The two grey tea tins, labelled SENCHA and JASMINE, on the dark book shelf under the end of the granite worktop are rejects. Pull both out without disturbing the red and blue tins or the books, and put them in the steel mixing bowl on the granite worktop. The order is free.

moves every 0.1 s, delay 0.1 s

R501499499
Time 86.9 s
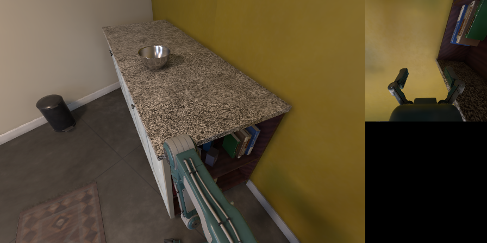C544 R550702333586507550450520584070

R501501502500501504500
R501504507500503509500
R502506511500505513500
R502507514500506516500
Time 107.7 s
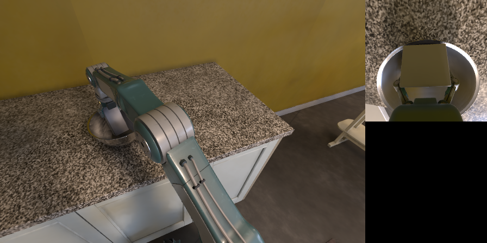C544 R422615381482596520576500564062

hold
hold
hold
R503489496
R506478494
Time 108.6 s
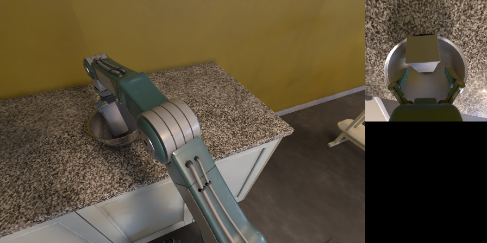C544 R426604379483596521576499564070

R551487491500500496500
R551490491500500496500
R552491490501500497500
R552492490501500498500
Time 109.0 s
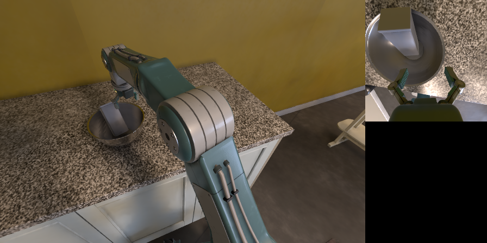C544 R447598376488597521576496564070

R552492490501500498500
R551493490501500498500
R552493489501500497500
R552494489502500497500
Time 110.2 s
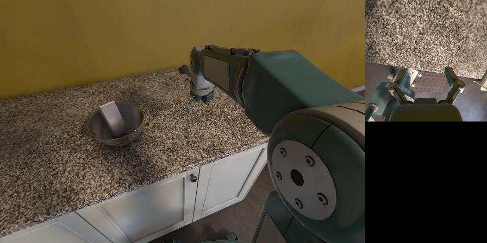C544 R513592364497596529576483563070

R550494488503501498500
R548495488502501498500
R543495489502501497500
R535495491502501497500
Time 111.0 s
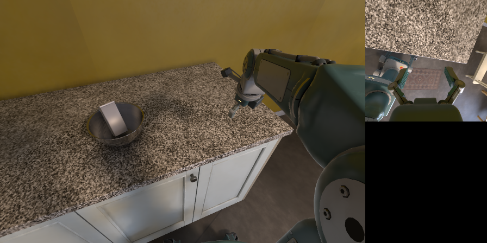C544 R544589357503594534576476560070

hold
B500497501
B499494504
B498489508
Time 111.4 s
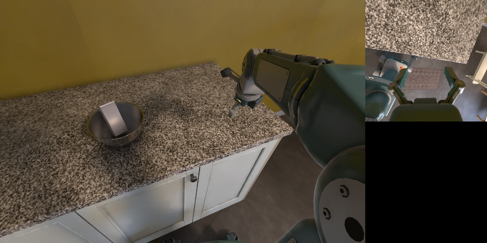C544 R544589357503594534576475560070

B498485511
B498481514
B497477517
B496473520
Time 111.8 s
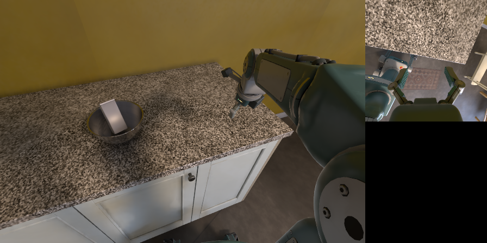C544 R545589357503594534576475560070

B496469523
B496465526
B496461529
B495458532
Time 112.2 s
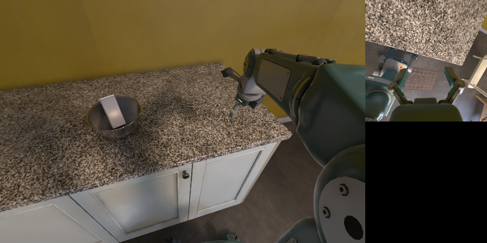C544 R545589357503594534576475560070

B495455535
B495451536
B495448538
R501499498 B494444542
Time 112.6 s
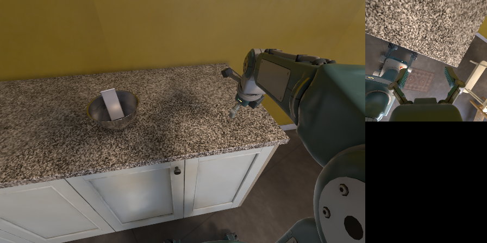C544 R545589357503594534576475560070

B494441544
B493439545
B493437547
B493435549
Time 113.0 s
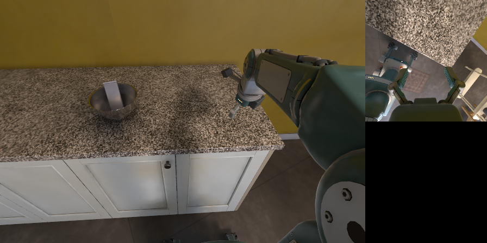C544 R545589356503594534576475560070

B494433550
B494431552
B493430552
B493429553
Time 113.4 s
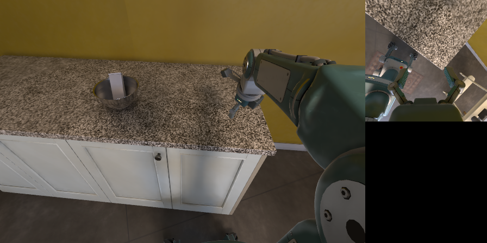C544 R544589357503594534576475560070

B493427555
B493426555
B493426555
B493426555
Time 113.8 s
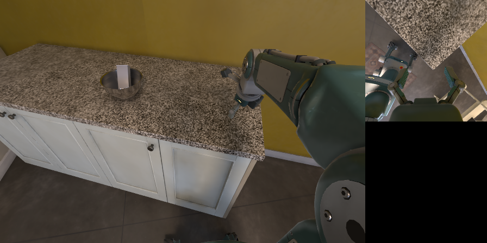C544 R544589357503594534576475560070

B493426555
B493426556
B494427555
B494427554
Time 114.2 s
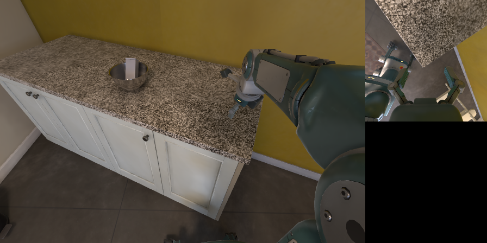C544 R544589357503594534576475560070

B493428554
B493428554
B492429553
B493432551
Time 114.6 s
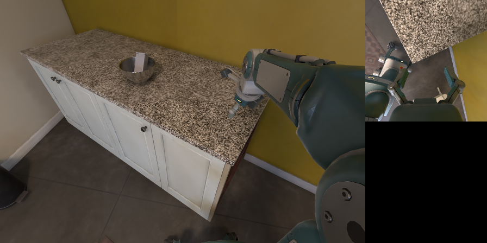C544 R544589357503594534576475560070

B494434549
B494435548
B494438546
B493440545
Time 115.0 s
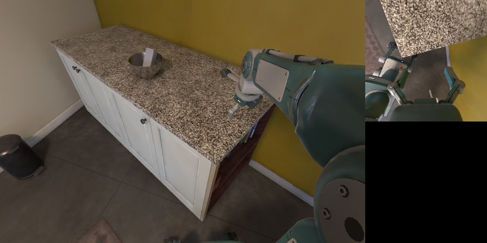C544 R543589357503594534576476560070

B494443543
B494446540
B495449538
B494451537
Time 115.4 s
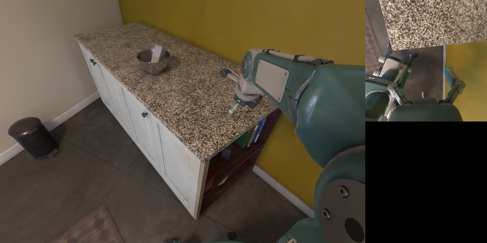C544 R543590357503594534576476560070

B494456533
B495459531
B496462528
B497466525
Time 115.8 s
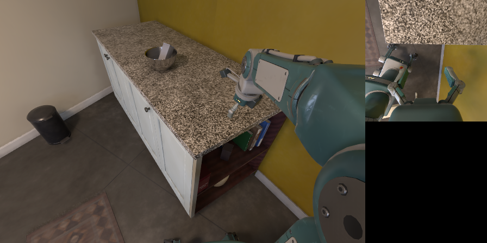C544 R544589357503594534576476560070

B497470523
B497474520
B497479516
B497483513
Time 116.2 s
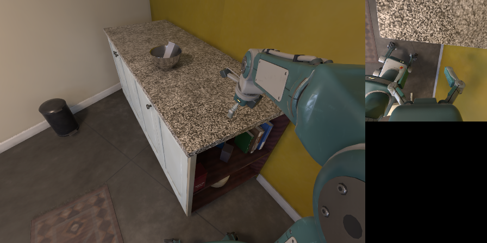C544 R544589357503594534576476560070

B498486511
B499490508
B499494504
hold
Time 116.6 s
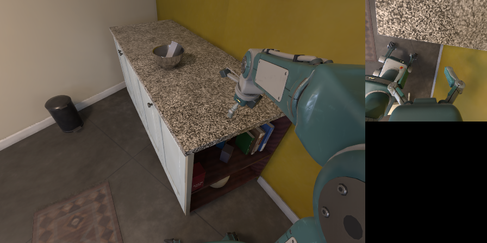C544 R543589357503594534576476560070

hold
hold
hold
hold
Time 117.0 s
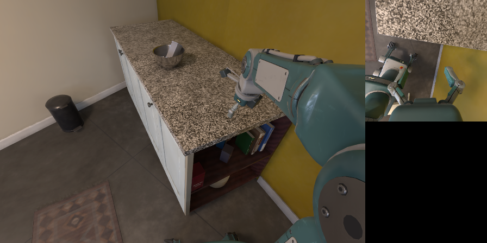C544 R544589357503594534576476560070

hold
R504516502502503501500
R509534505504506501500
R512545506505507501500
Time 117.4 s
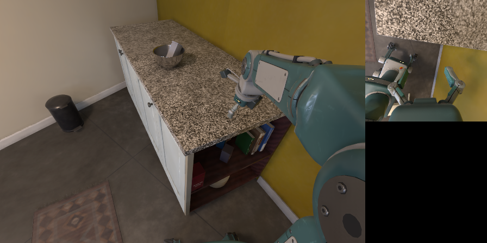C544 R544592358503593535577475559070

R512549507506508502500
R512551507507509502500
R513552506507509502500
R513552506507508502500
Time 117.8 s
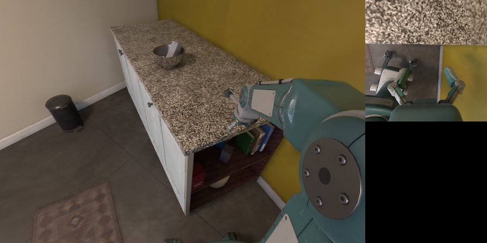C544 R549614362506590542584473546070

R513552506507508502500
R513551506508508502500
R512551506508509503500
R512551506507509503500
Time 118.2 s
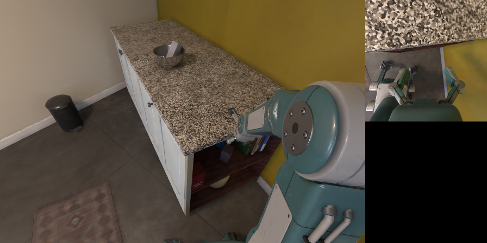C544 R555637365508586551590472533070

R513552507507508503500
R512552509507508503500
R510552510507508503500
R509550513508508503500
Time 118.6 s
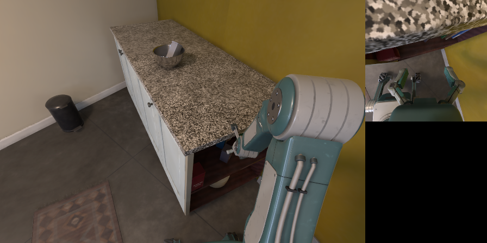C544 R560660369511581558595474518070

R508550516508508504500
R506549518507507504500
R505549520507507504500
R504549522507508504500
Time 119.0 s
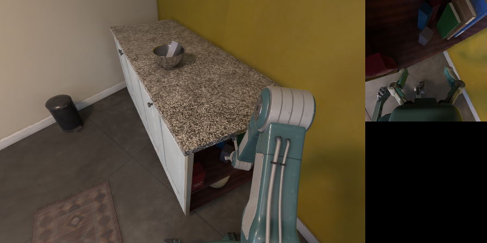C544 R563682376514575564597478505070

R504549523507508504500
R503548523508508503500
R503548523508508503500
R503548523507508503500
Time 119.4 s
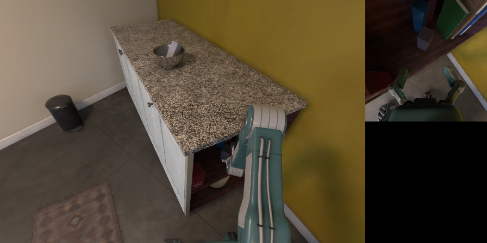C544 R565704386518569570598484491070

R503548524507508503500
R502547525508509503500
R501546525508509503500
R498541527507510503500
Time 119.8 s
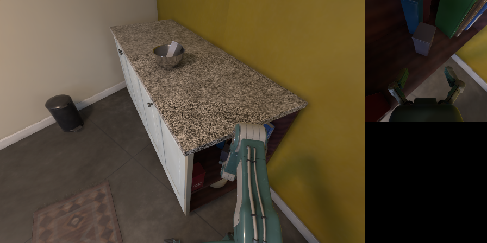C544 R566726397524562575597491477070

R496535529505511504500
R497524528504509504500
R500513524502506503500
R500504515
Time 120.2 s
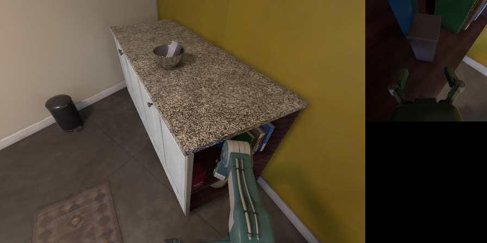C544 R565742409531558576593499463070

hold
hold
R500498500501500500500
hold
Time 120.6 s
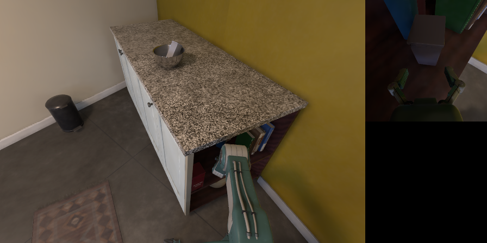C544 R565743413532558575592500461070

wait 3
R499499500
hold
hold
R500498500
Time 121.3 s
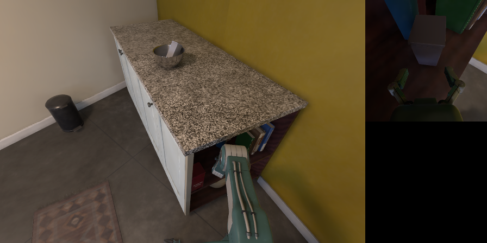C544 R565743413532557575592500461070

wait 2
R506498507
R512497515
R512498518
R509499517
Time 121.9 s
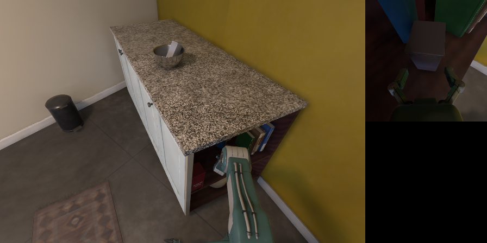C544 R568743418532557575592500461070

R507499514
R507498513
R506499510
R504499509
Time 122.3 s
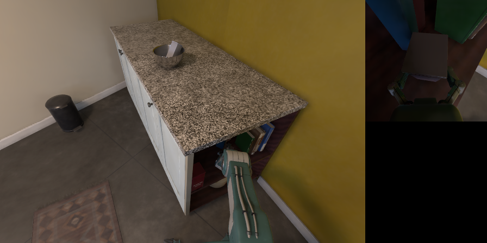C544 R571743424532557575592500461070

R503499507
R502499504
R501498502
hold
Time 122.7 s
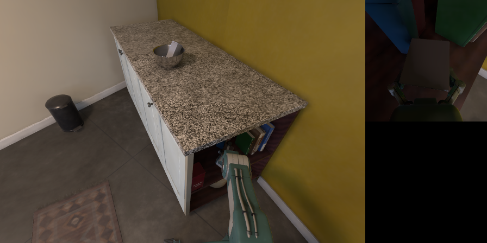C544 R572744427532557575592500461070

hold
R500498499500500500460
R500498499500500500460
R500498500500500500460
R500499500500500500490
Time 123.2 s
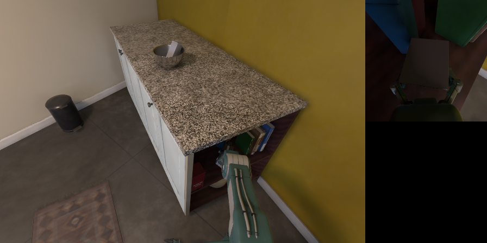C544 R572743427532557575592500461063

R500499499500500500490
R500499499500500500490
R500499499500500500490
hold
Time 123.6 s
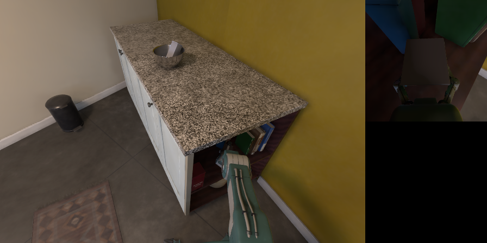C544 R572743427532557575592500461060

hold
R503492494499499498500
R505485487499499497500
R507479479499498496500
R507478470498496495500
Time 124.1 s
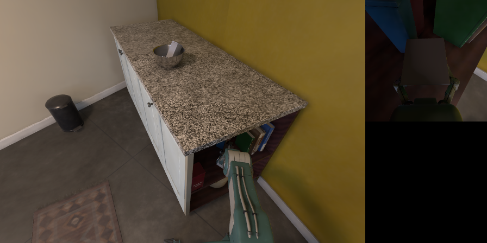C544 R573741425533557575592498461059

R504473464498494497500
R499467461496494499500
R493463462495494500500
R491460464494494501500
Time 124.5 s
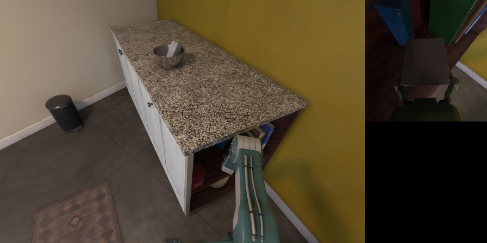C544 R575730410530559575595492469059

R489459465493495502500
R488459467492496502500
R487459467493496502500
R486458467494495502500
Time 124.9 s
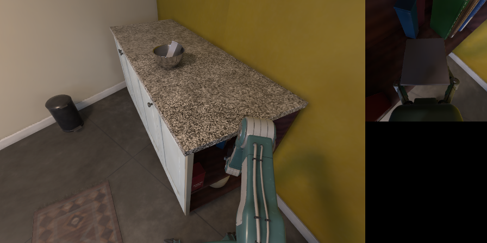C544 R570714394523567571597491477059

R486459467494495502500
R485458467493496502500
R485458468493496501500
R485458467494496501500
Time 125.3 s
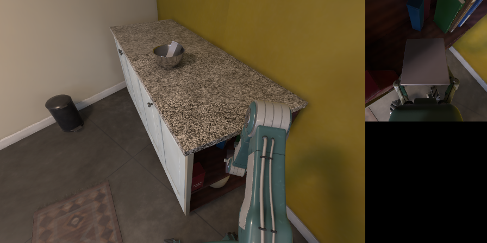C544 R564697379516574565598492484059

R485459467494496501500
R485459467494496501500
R485458468493496501500
R484458469493497501500
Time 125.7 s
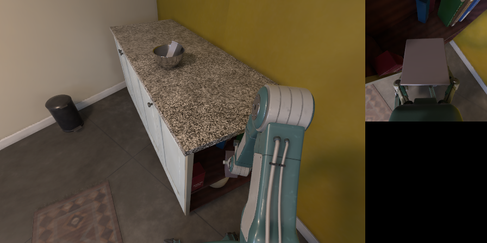C544 R558679365512580559599492491059

R482457470494496501500
R480456472495496501500
R478456476495496501500
R477456480495495502500
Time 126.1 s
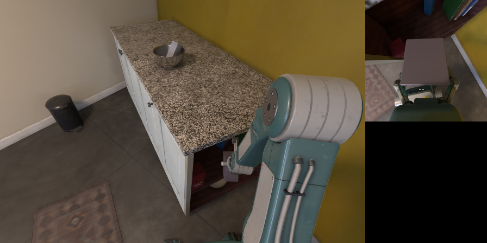C544 R550662351508585552600492497059

R474455483496494502500
R471454488497494502500
R468456494497494502500
R466456499496494503500
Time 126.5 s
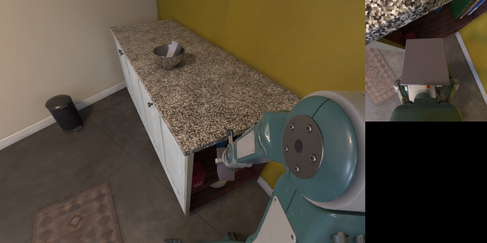C544 R539643344502588547600495506059

R464457504496494503500
R463458507497494503500
R462459510498494502500
R462460512498494502500
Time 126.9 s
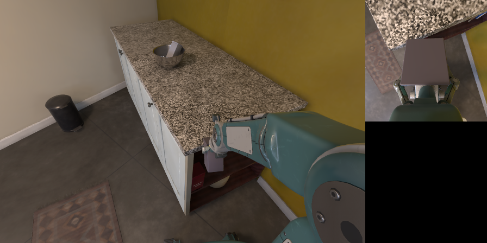C544 R524626344495591542599499514059

R462462514498494502500
R462463515498495502500
R461464516498495502500
R461466517498496502500
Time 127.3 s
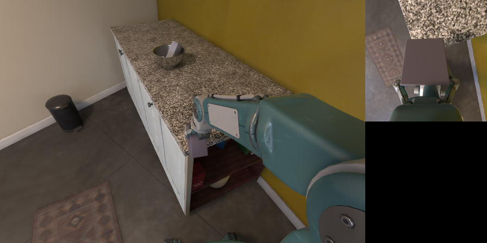C544 R508610349490592538597501522059

R461467518498496502500
R461468519499496502500
R461468519499496502500
R461469518499496501500
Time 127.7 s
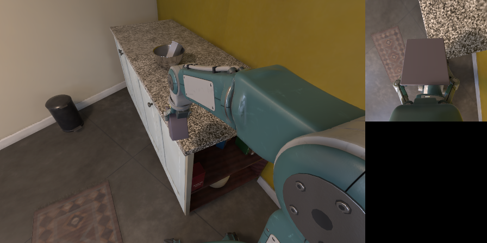C544 R490596357486593534596504528059

R462469518500497501500
R463471517500497501500
R468474514500497501500
R475479511500498502500
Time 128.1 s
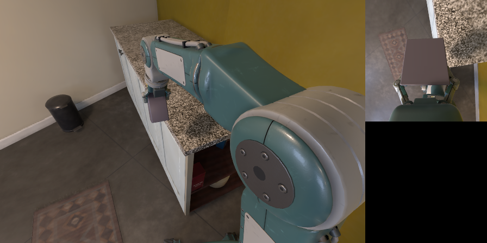C544 R473583365483593532594506533059

R486487506
hold
hold
R502498499
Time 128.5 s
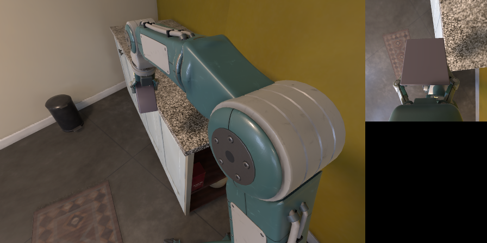C544 R465577368481593531593507535059

hold
B500503498
B501507494
B502512490
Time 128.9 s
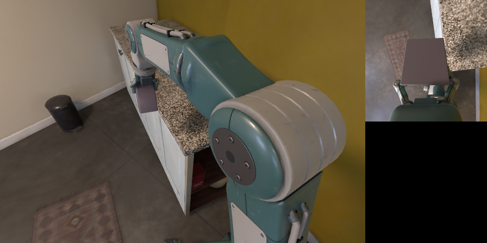C544 R465577368481593532593507535059

B503518487
B504523483
B505526479
B506530475
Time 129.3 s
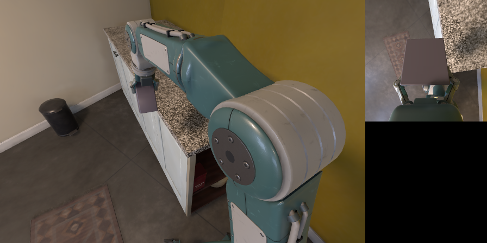C544 R465578368481593532593508535059

B506535472
B507539469
B508543465
B510547461
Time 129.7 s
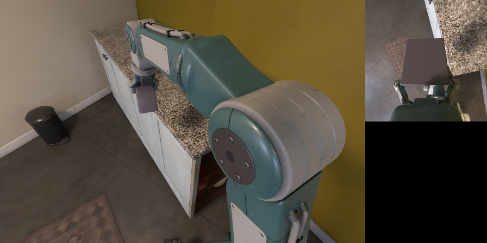C544 R465577368481593532593507535059

B510551458
B511554456
B513557453
B513561451
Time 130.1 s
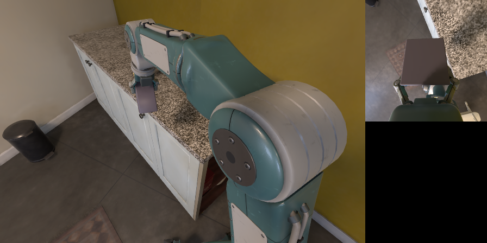C544 R465577367481593532593508535059

B513564449
B513565448
B514567445
B514568444
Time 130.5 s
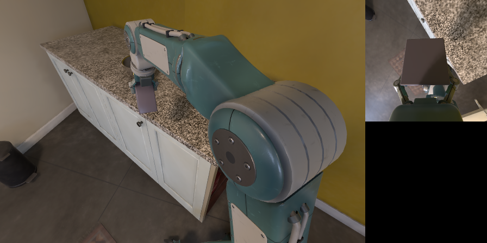C544 R465578367481593532593507535059

B515570443
B515571442
B516572441
B516574439
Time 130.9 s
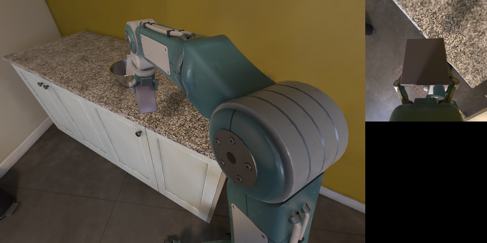C544 R465578367481593531593507535059

B516574440
B515573441
B515571442
B516571441
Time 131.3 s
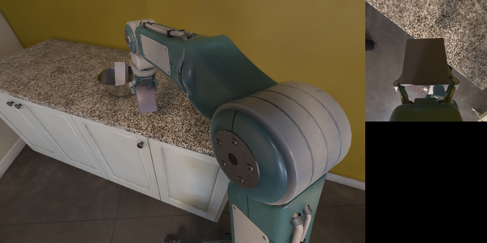C544 R465578367481593532593507535059

B515570442
B514568444
B514566446
B514564448
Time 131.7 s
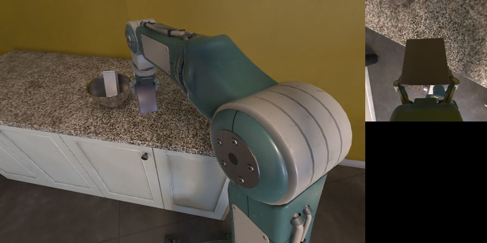C544 R466577367481593532593507535059

B513562450
B512560451
B511557454
B511554457
